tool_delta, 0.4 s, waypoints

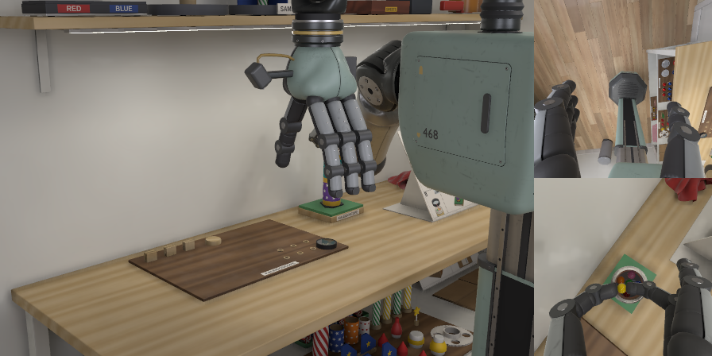R 198 417 1989, 7 84 53, 99 0 -14, 9, tips 0 -15 129, 23 82 144, 0 11 130, -23 88 141. L 59 186 767, 0 100 0, -50 0 87, 126, tips 0 76 145, 23 -74 147, 0 -74 147, -23 -74 147. Base. Camera 634, 0 25 97, 100 0 0

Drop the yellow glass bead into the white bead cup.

R500500500500500500504t500498500i500500500m500502501r500500500 L500500500 B500500500
